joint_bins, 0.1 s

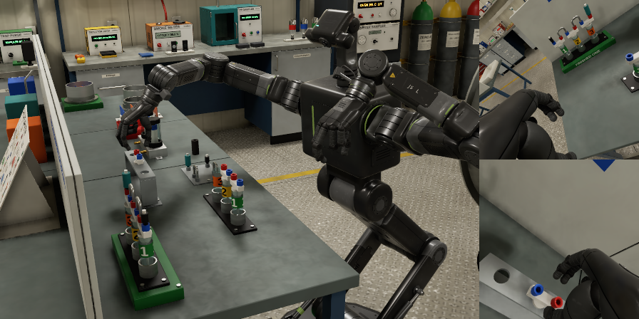R joints 122 58 -110 93 78 -67 49, 571 -345 159, 0 0 -100, 98 -18 0, 43, tips 15 18 124, 23 75 125, 6 76 125, -10 40 66, -21 39 60. L joints 134 77 -79 136 100 -99 60, 308 274 257, 0 0 -100, -100 0 0, 56, tips 15 -11 125, 24 -82 125, 7 -82 125, -10 -40 66, -21 -39 60. Torso joints 253. Base. Camera 1111 1178 706, -48 -80 -36, -85 52 -3

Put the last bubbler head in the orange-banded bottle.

125 129 127 130 125 131 130 87 128 128 128 128 128 128 128 128 128 128 128 128 128 128 128 128 128 128 128 128 128 128 150 128 128 128 128 128 128 128 128 128 128 128 128 128 128 128 128 128 128 128
